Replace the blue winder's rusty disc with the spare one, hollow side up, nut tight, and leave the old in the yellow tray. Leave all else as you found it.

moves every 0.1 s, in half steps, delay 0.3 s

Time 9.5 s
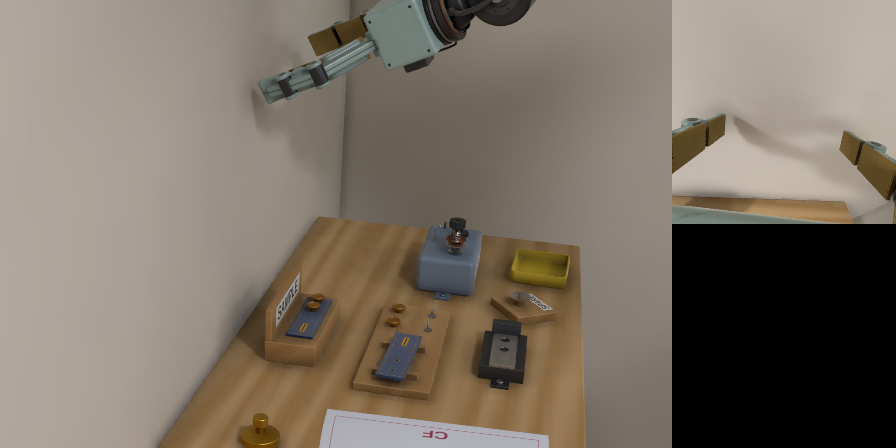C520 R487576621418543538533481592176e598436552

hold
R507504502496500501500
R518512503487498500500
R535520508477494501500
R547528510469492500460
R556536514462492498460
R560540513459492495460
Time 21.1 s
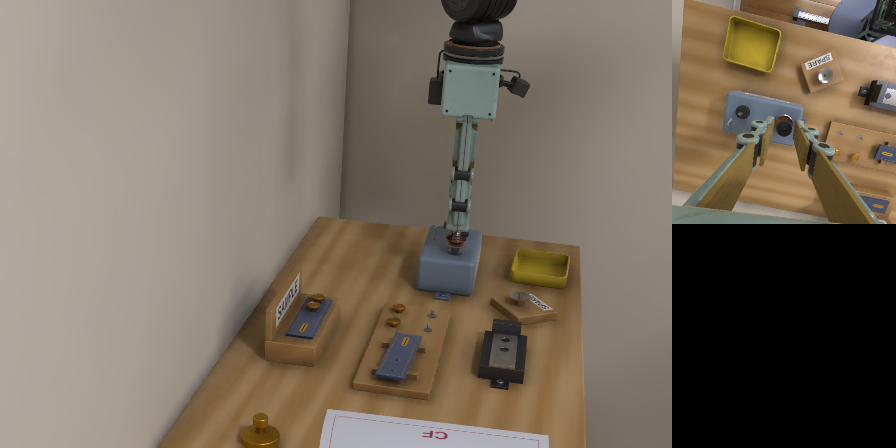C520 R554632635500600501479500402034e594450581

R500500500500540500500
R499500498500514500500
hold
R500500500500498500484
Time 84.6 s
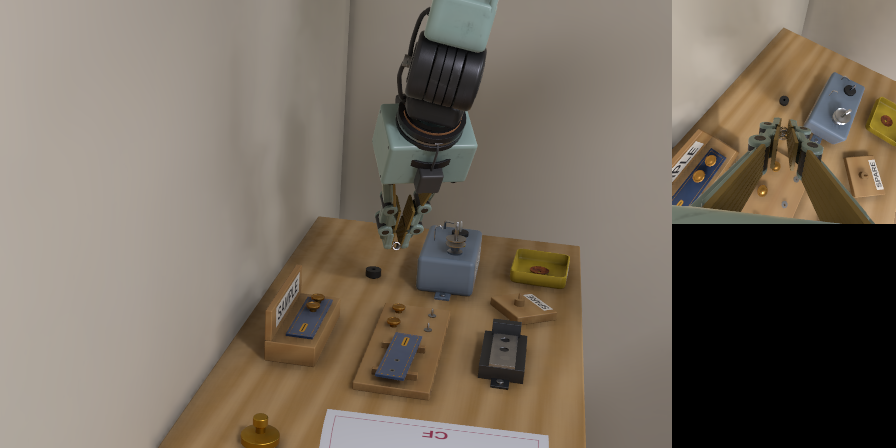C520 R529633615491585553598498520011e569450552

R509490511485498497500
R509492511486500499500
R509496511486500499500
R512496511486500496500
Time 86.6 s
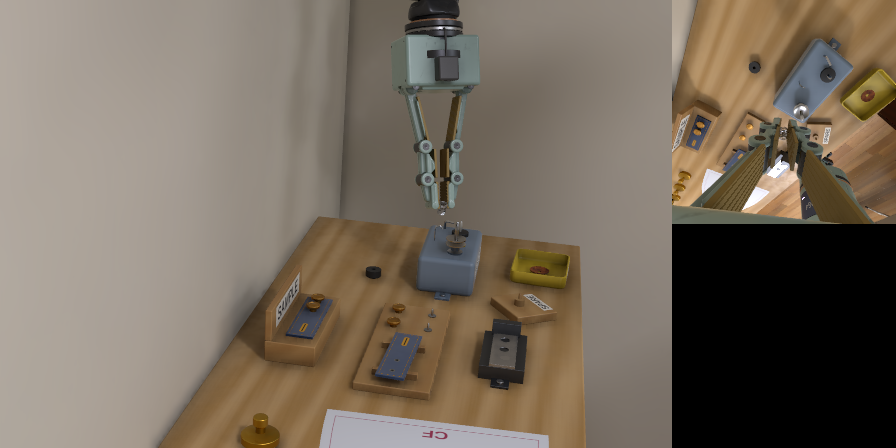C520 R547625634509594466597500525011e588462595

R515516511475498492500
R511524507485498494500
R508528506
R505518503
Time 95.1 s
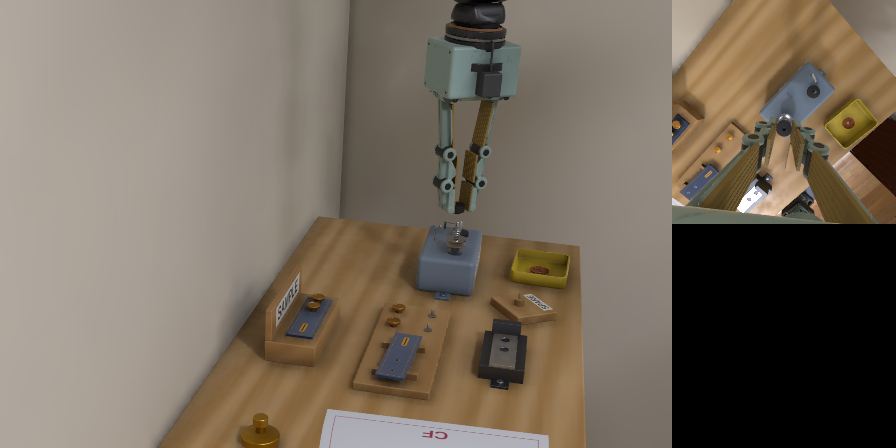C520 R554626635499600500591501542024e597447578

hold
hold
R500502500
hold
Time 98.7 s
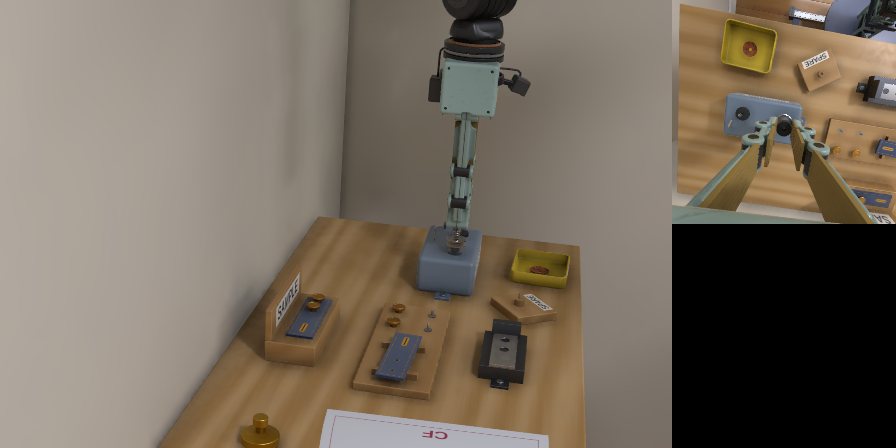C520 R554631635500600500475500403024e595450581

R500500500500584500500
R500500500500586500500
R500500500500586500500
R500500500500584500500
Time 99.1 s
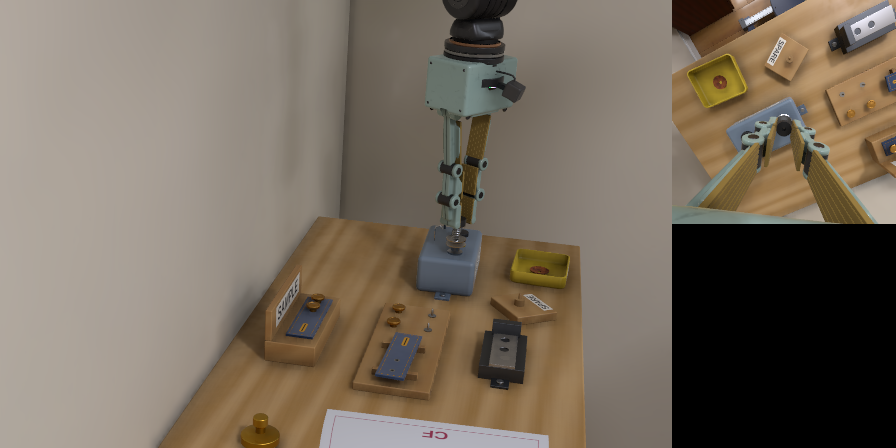C520 R554631635500600500423500436024e595450581

R500500500498584501500
R500500500500584500500
R500500500500584500500
R500500500498584501500
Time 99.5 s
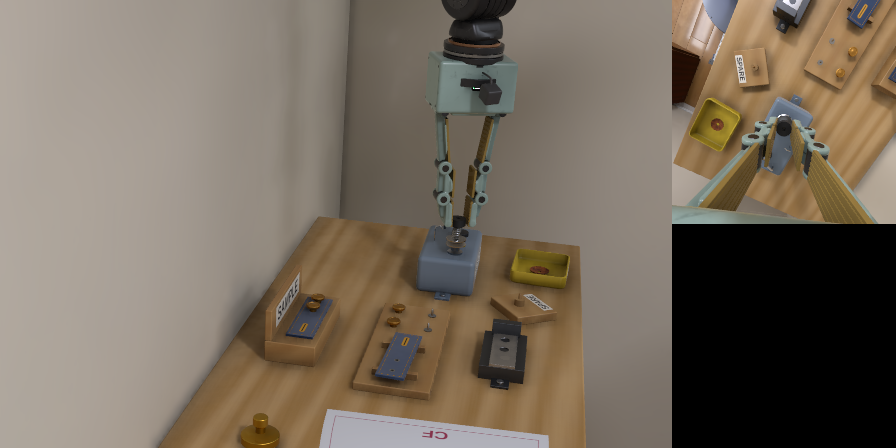C520 R554631635500600500400500493024e595450581

R500500500498586501500
R500500500500586500500
R500500500502584499500
R500500500500584500500
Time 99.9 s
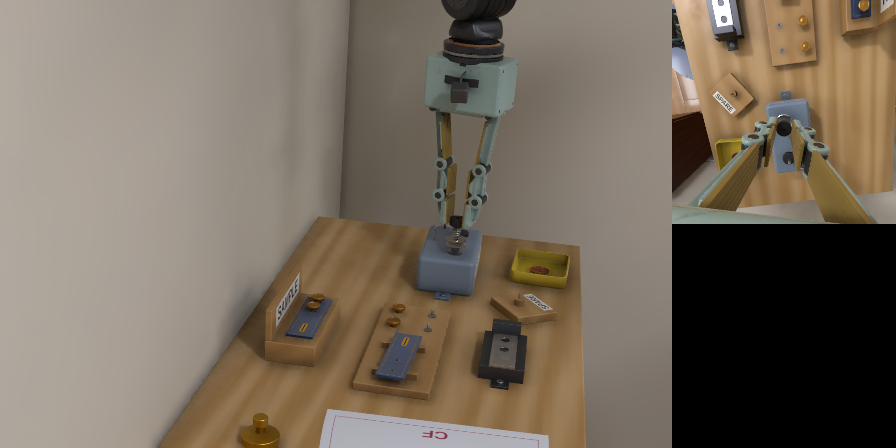C520 R554631635500600500415500553024e595450581

R500500500498586501500
R500500500500586500500
R500500500500584500500
R500500500500584500500
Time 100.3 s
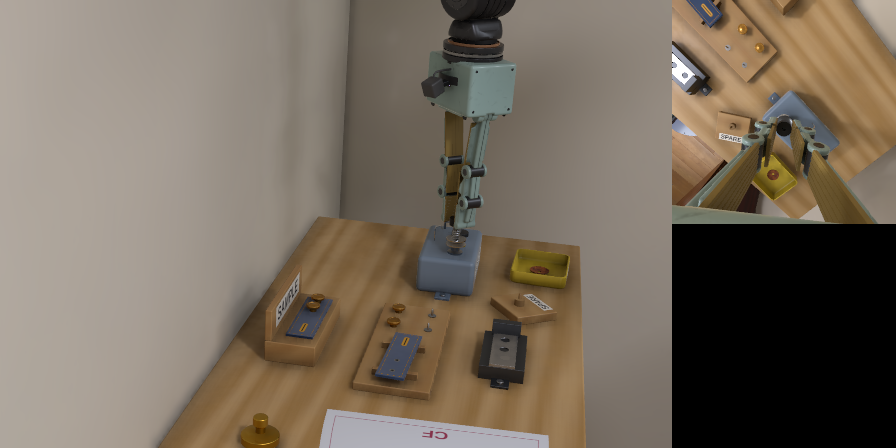C520 R554631635500600500462500593024e595450581

R500500500500584500500
R500502500500584500500
R500502500500566500500
R500500500500534500500
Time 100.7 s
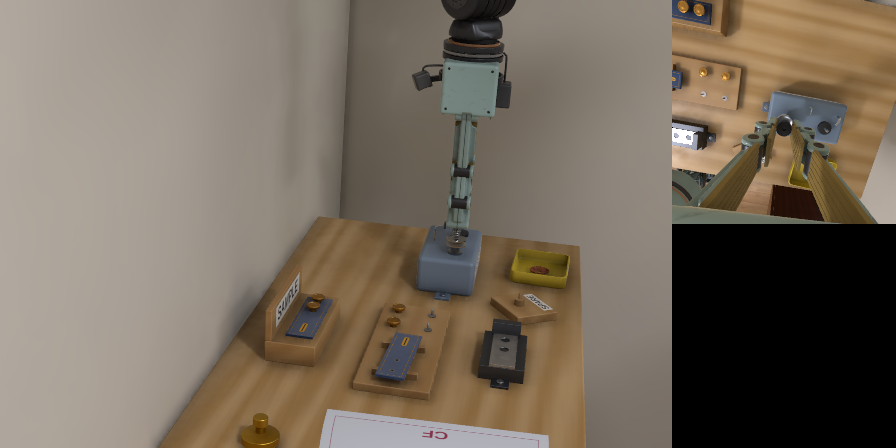C520 R554631635500600500524500597024e595450581

hold
hold
hold
hold
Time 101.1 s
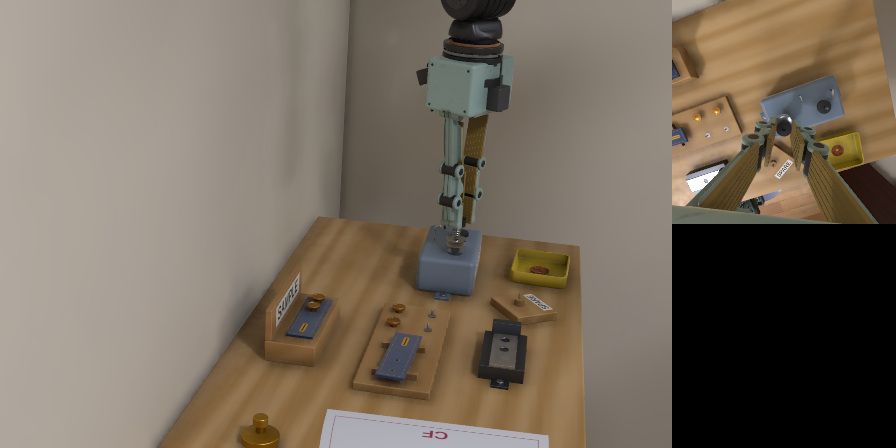C520 R554631635500600500564500577024e595450581

hold
hold
R500500500500500500510
hold
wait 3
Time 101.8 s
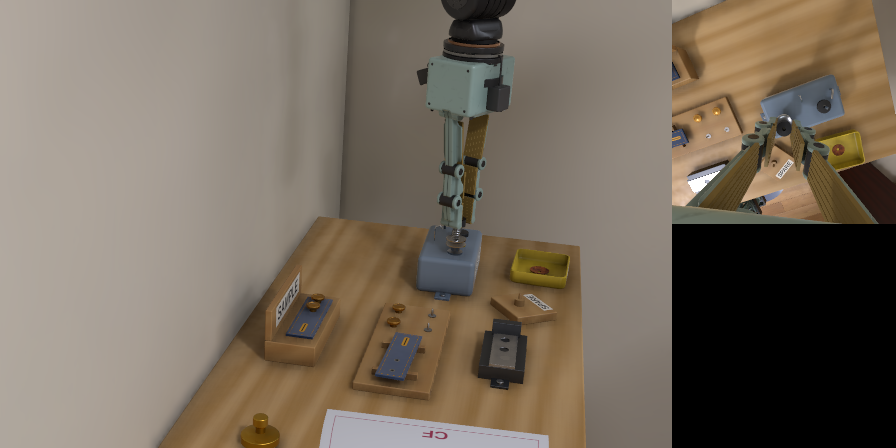C520 R554631635500600500564500577024e595450581

R500500500500474500500
R500500500500440500500
R500500500500418500500
R500500500500414500500
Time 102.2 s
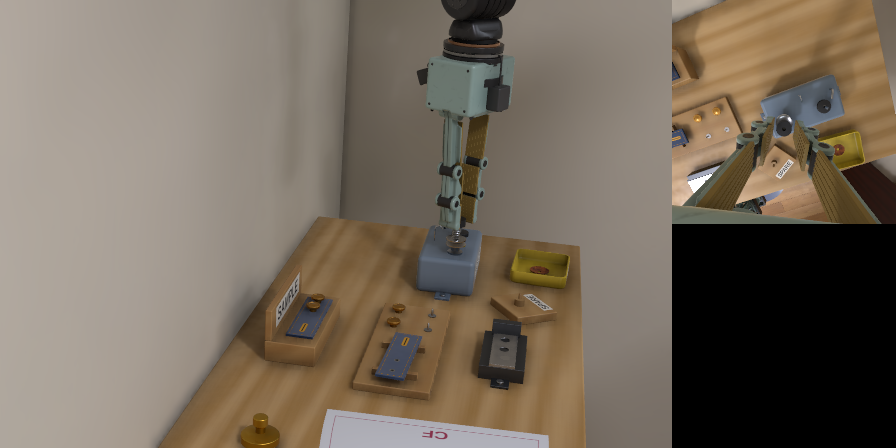C520 R554631635500600500563500578034e595450581

R500500500500414500500
R500500500500416500500
R500500500500416500500
R500500500500416500500
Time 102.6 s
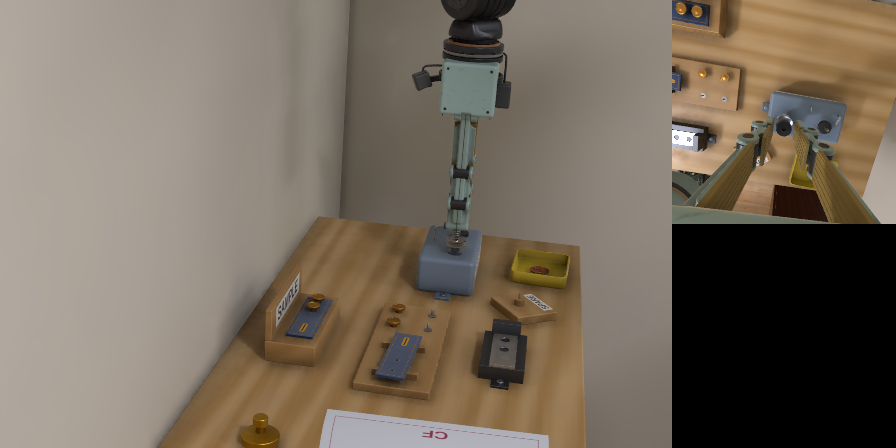C520 R554631635500600500510500600034e595450581

R500500500500416500500
R500500500500414500500
R500500500500414500500
R500500500500416500500
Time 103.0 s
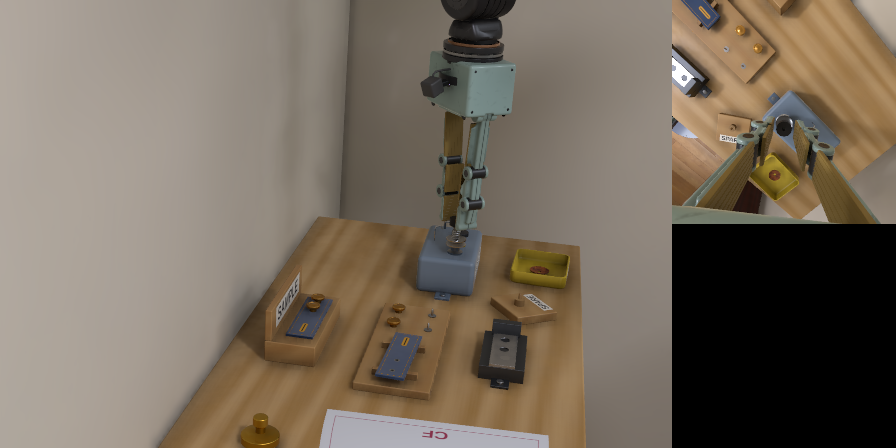C520 R554631635500600500450500587034e595450581

R500500500500416500500
R500500500500416500500
R500500500500416500500
R500500500500416500500
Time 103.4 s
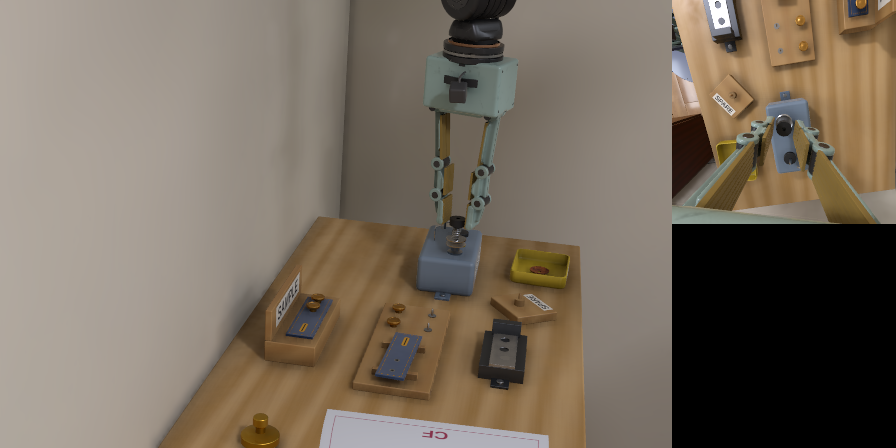C520 R554631635500600500409500541034e595450581

R500500500500416500500
R500500500500414500500
R500500500500416500500
R500500500500416500500
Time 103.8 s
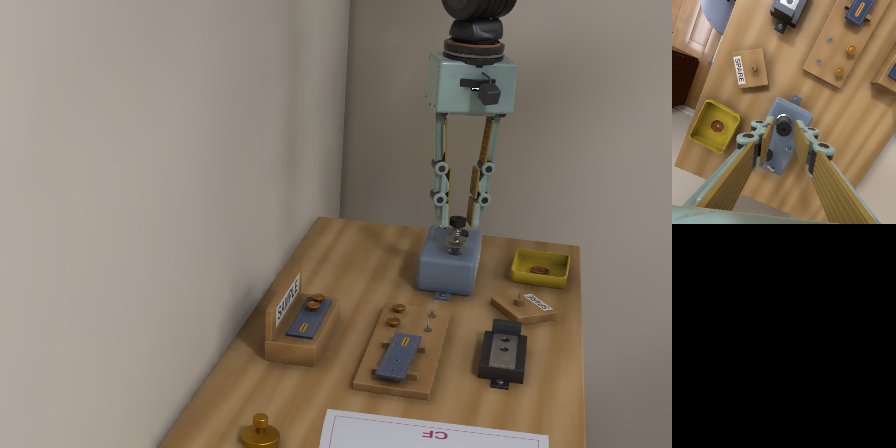C520 R554632635500600500402500480034e595450581

R500500500500416500500
R500500500500414500500
R500500500500414500500
R500500500500416500500
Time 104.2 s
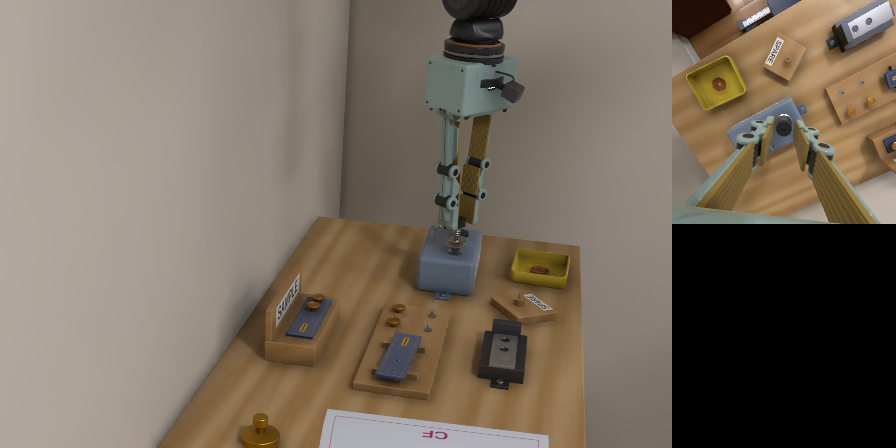C520 R554631635500600500432500427034e595450581

R500500500502416499500
R500500500502416499500
R500500500500414500500
R500500500500416500500
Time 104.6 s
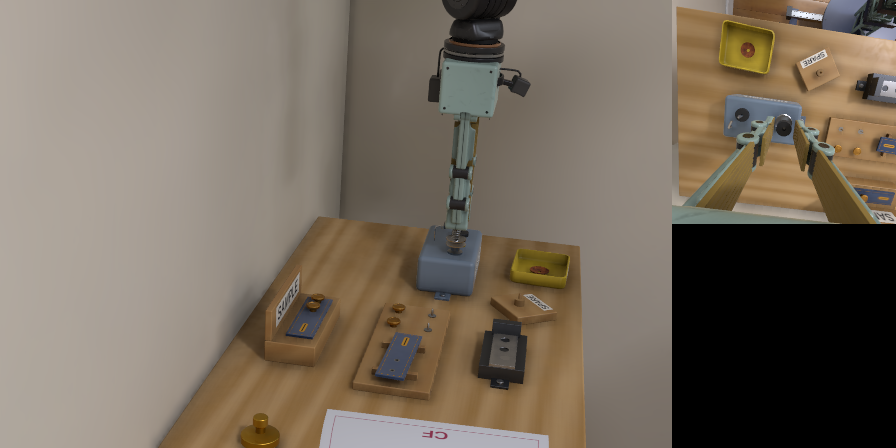C520 R554631635500600500487500401034e595450581

R500502500500416500500
R500500500500416500500
R500500500500416500500
R500500500500416500500
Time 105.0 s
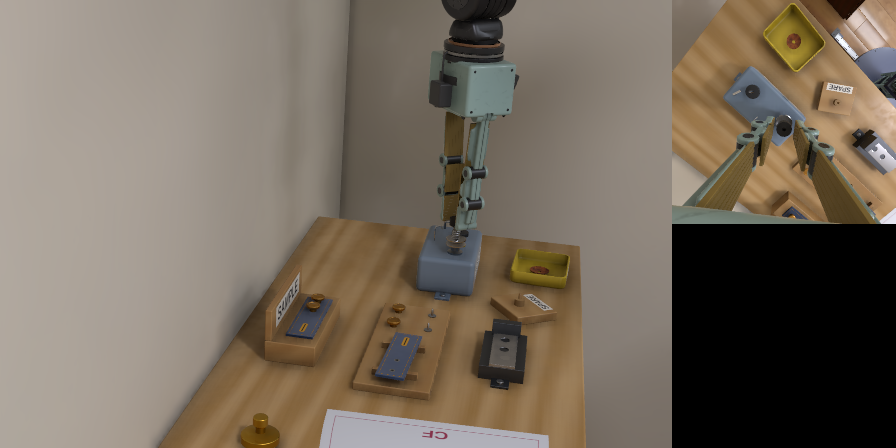C520 R554632635500600500547500412034e595450581

R500500500500414500500
R500500500500414500500
R500500500500416500500
R500500500500416500500
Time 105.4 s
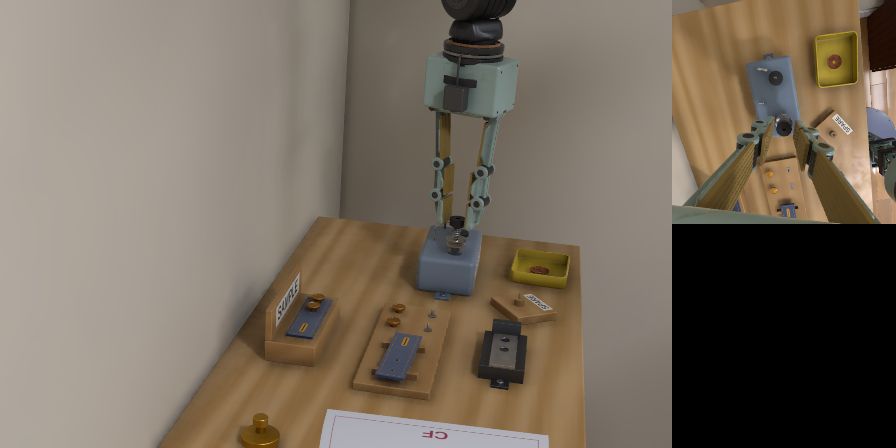C520 R554632635500600500590500456034e595450581

R500500500500416500500
R500500500500428500500
R500500500500460500500
hold
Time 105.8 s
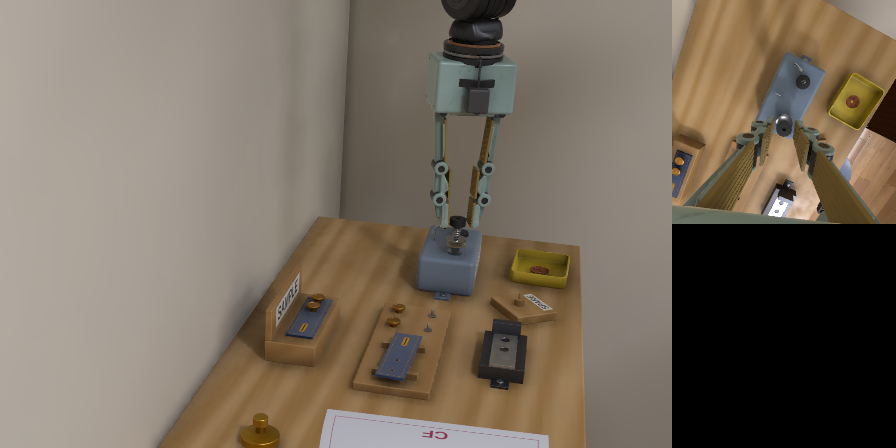C520 R554632635500600500598500517034e595450581

hold
R500500500500502500484
hold
hold
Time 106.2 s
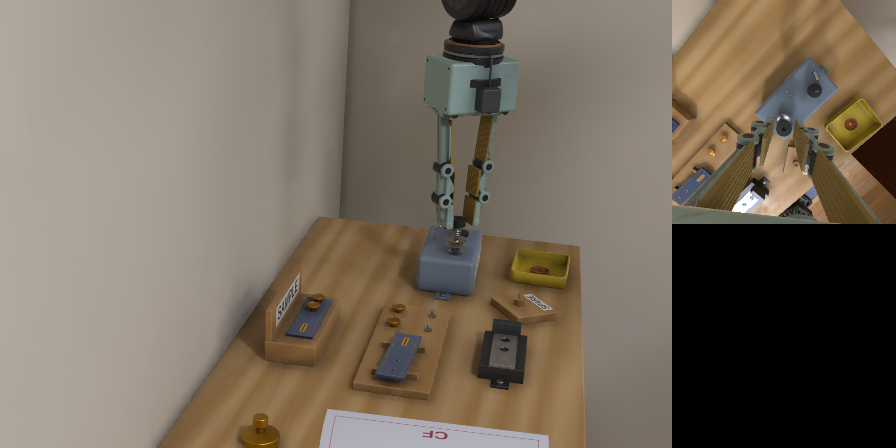C520 R554632635500600500591500542034e595450581

hold
hold
hold
R500500500500500500490
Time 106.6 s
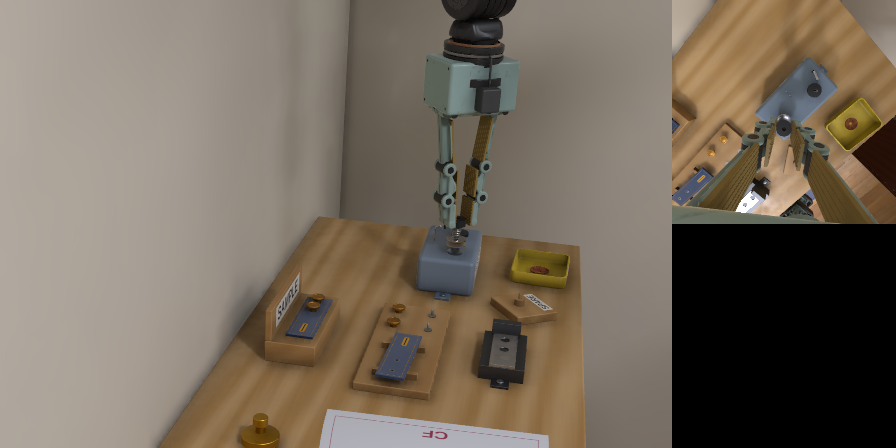C520 R554632635500600500591500541024e595450581

hold
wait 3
R500500500500534500500
R500500500500570500500
R500500500500584500500
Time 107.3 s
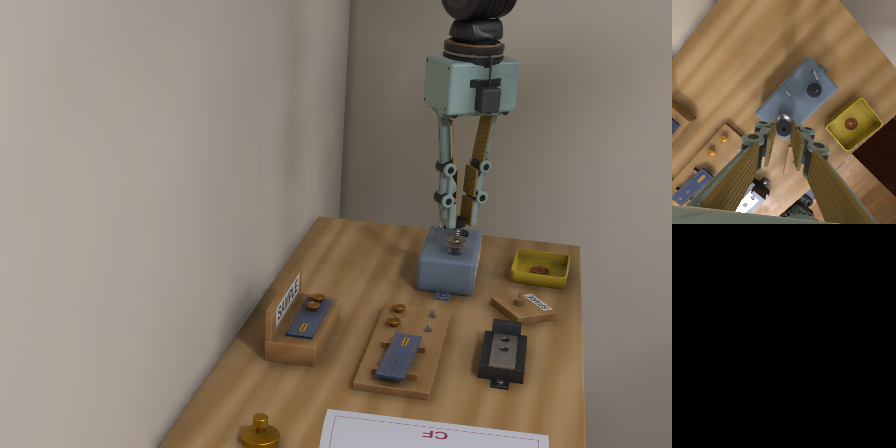C520 R554632635500600500591500541024e595450581

R500500500500584500500
R500500500500584500500
R500500500500584500500
R500500500500584500500
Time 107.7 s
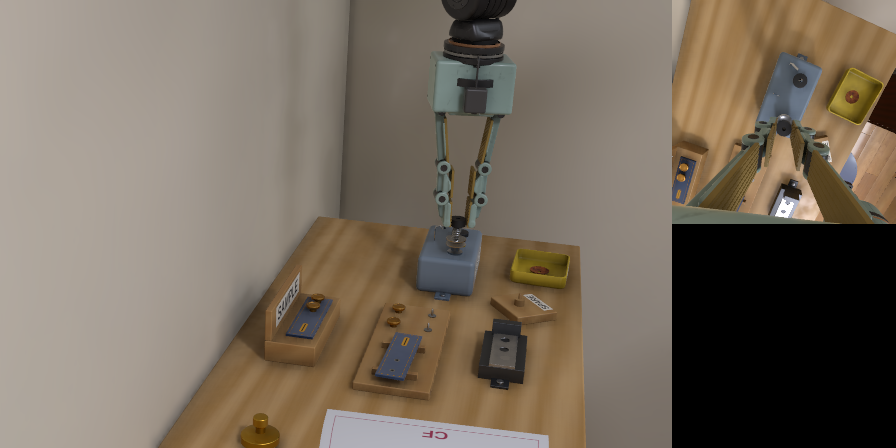C520 R554632635500600500600500495024e595450581

R500500500500586500500
R500500500500586500500
R500500500500586500500
R500500500500584500500
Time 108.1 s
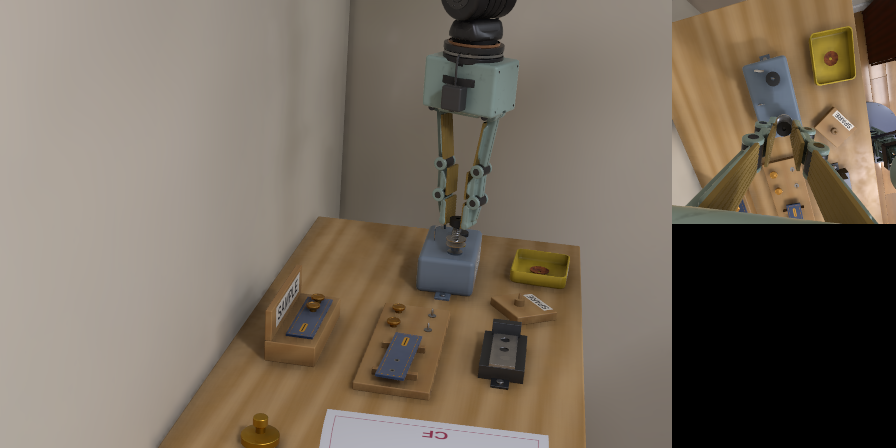C520 R554632635500600500578500438024e595450581

R500500500500584500500
R500500500500584500500
R500500500500586500500
R500500500500586500500
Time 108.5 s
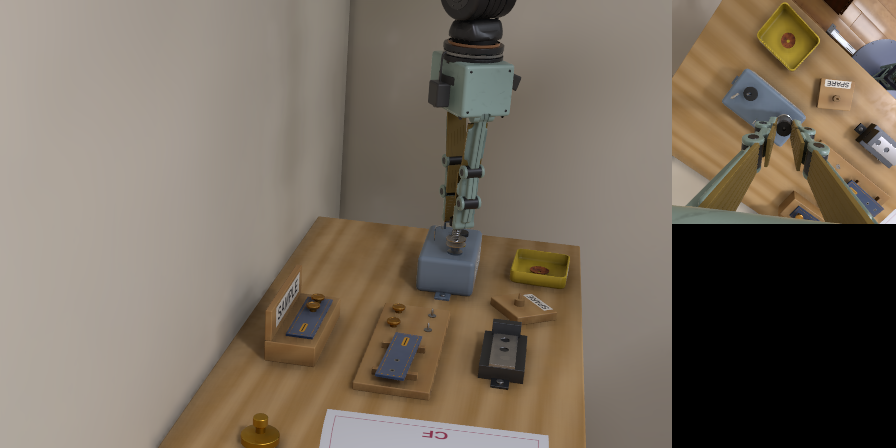C520 R554632635500600500527500404024e595450581

R500502500498584501500
R500502500498584501500
R500502500500584500500
R500502500500584500500
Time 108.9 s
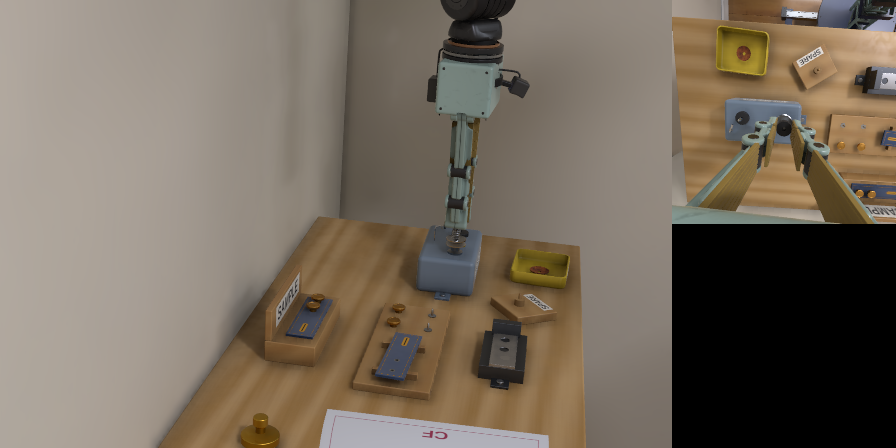C520 R554632635500600500465500406024e594450581

R500502500500584500500
R500502500500586500500
R500502500500586500500
R500502500500584500500
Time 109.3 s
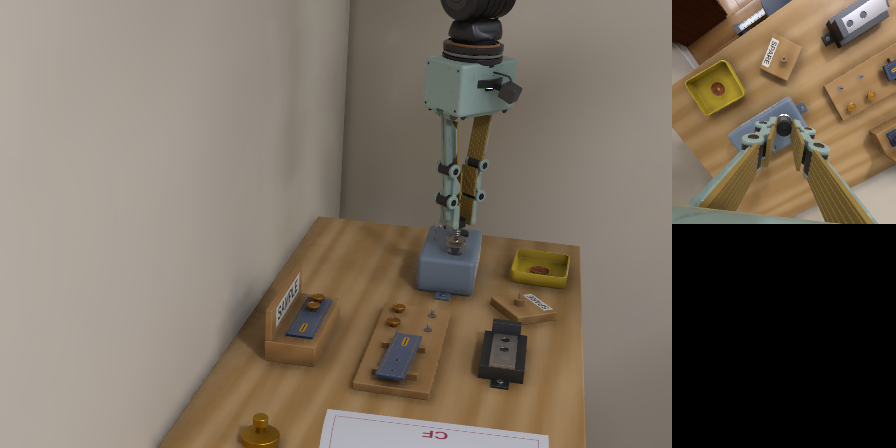C520 R554632635500600500417500444024e594450581

R500502500500584500500
R500502500500584500500
R500502500500586500500
R500502500500584500500
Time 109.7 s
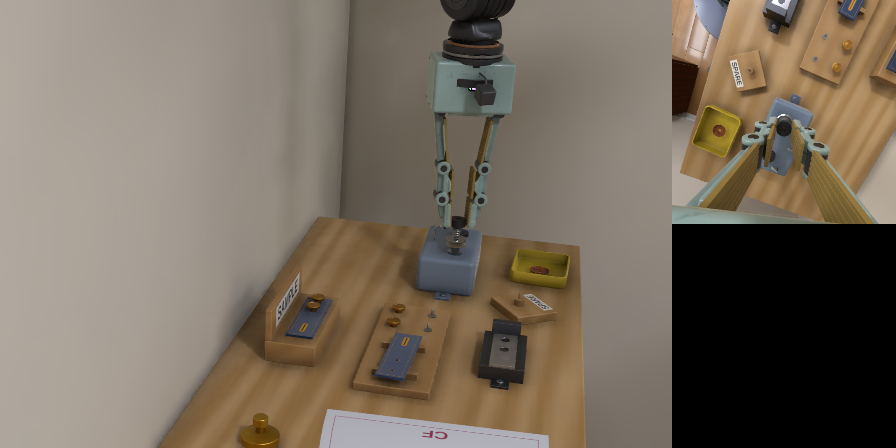C520 R554632635500600500400500503024e594450581

R500502500500584500500
R500502500500584500500
R500502500500586500500
R500502500500586500500
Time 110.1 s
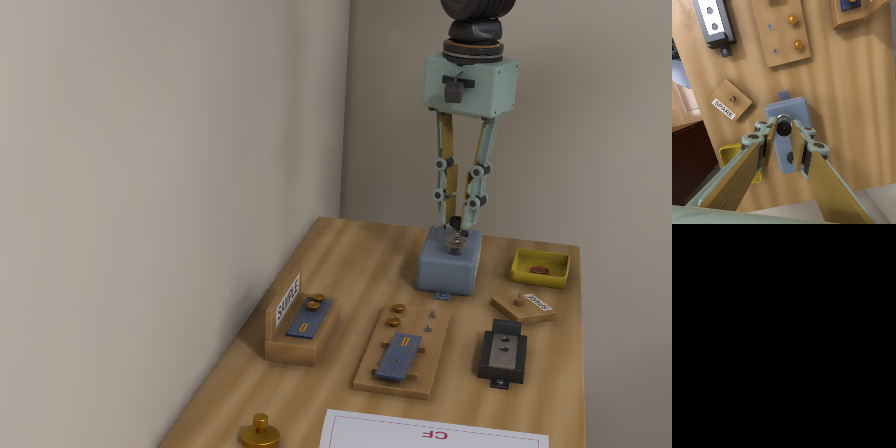C520 R554632635500600500421500561024e594450581

R500502500500584500500
R500502500500584500500
R500502500500586500500
R500502500500586500500
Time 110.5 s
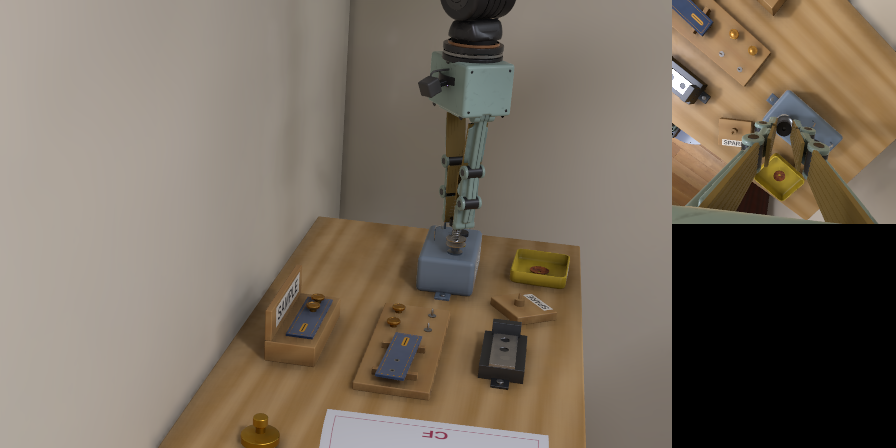C520 R554632635500600500471500596024e594450581

R500502500500584500500
R500502500500584500500
R500502500500566500500
R500502500500532500500
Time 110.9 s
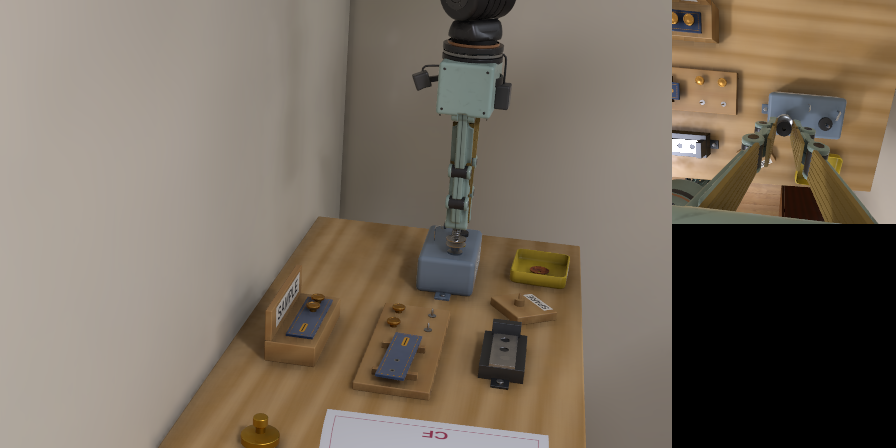C520 R554632635500600500533500594024e594450581

hold
R500502500500500500500
hold
R500502500500500500510
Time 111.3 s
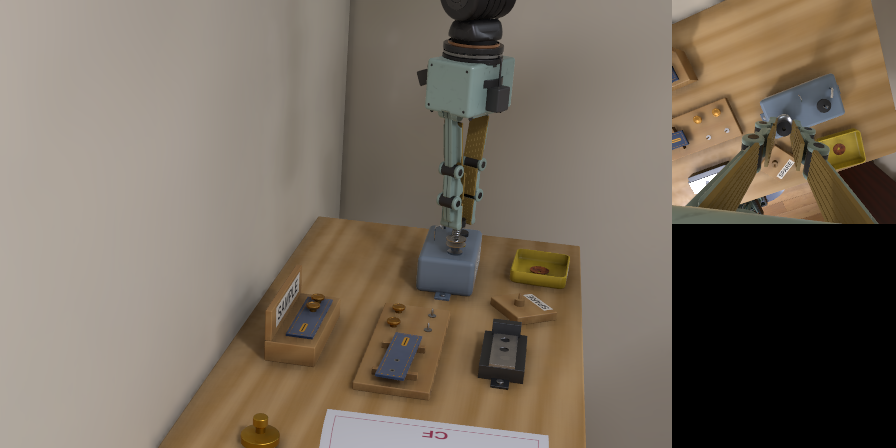C520 R554632635500600500566500575024e594450582

hold
hold
hold
R500498500500480500500
R498500501500448500500
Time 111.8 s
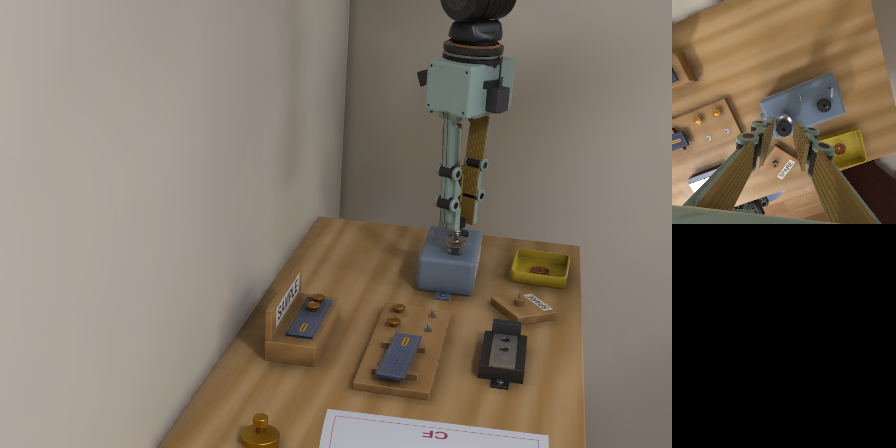C520 R554632635500600500566500575034e594450582

R500500500500424500500
R500500500500414500500
R500500500500414500500
R500500500500416500500
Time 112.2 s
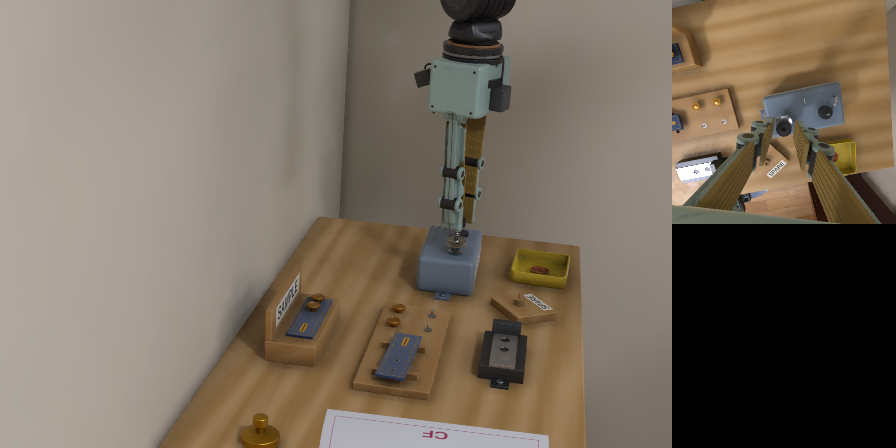C520 R554632635500600500546500589034e594450582

R500500500500416500500
R500500500500414500500
R500500500500414500500
R500500500500414500500
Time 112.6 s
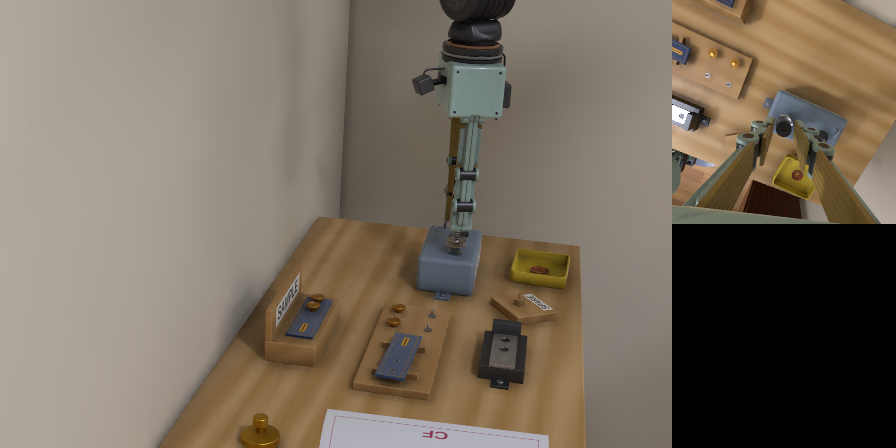C520 R554632635500600500485500599034e594450582

R500500500500416500500
R500500500500416500500
R500500500500416500500
R500498500500416500500
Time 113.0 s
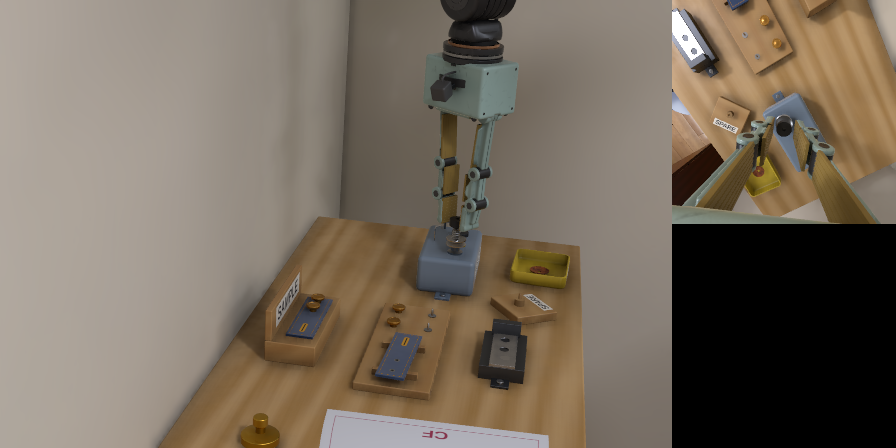C520 R554632635500600500429500571034e594450581

R500500500500414500500
R500502500500414500500
R500500500500416500500
R500500500500416500500
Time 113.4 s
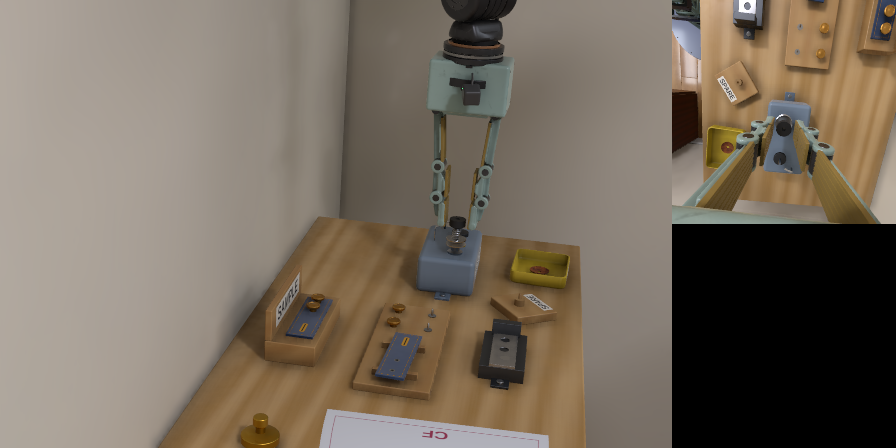C520 R554632635500600500401500516034e595450581

R500500500500416500500
R500500500500414500500
R500500500500414500500
R500500500500414500500
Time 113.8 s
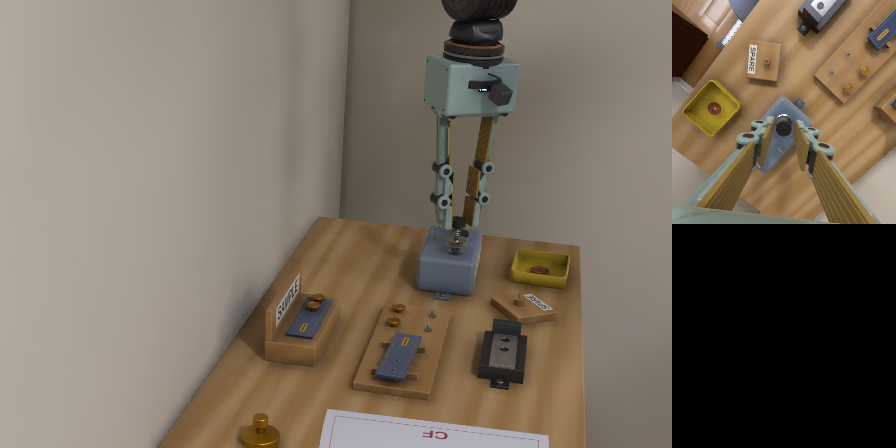C520 R554632635500600500410500456034e595450581

R500500500500416500500
R500500500502416499500
R500500500502416499500
R500500500500414500500
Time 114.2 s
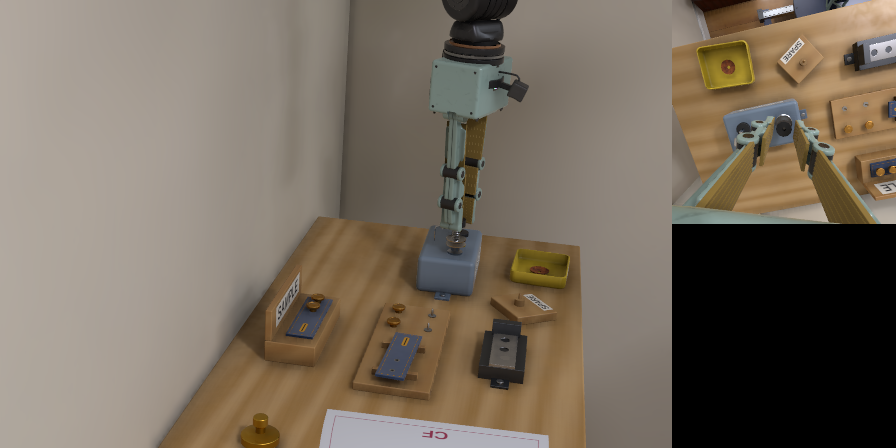C520 R554632635499600500454500411034e595450582

R500500500500414500500
R500500500500414500500
R500500500500416500500
R500500500500416500500
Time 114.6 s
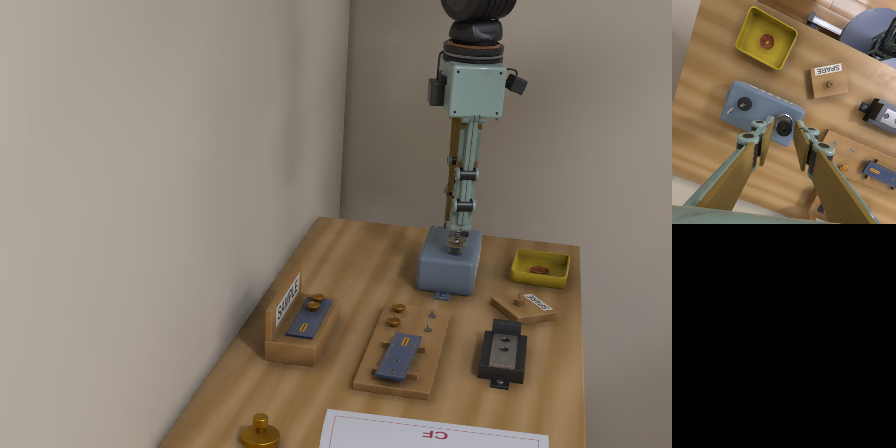C520 R554632635500600500515500401034e594450581

R500500500500416500500
R500500500500416500500
R500500500500414500500
R500500500500414500500
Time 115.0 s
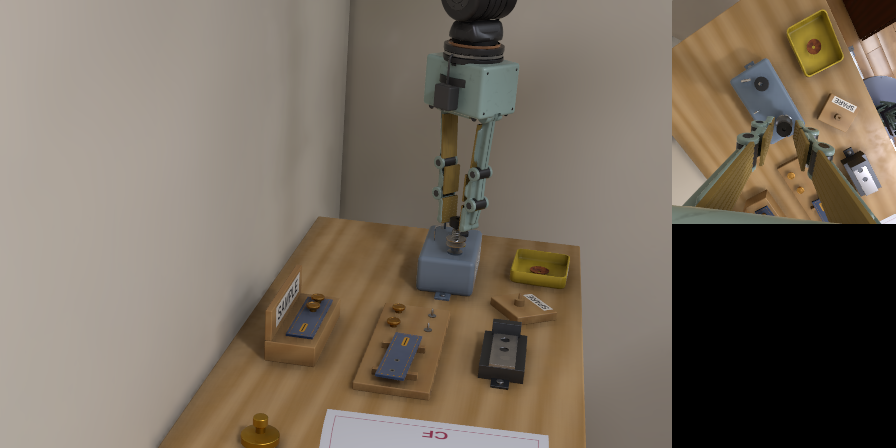C520 R554632635500600500569500428034e595450582

R500500500500414500500
R500500500500416500500
R500500500500416500500
R500500500500422500500
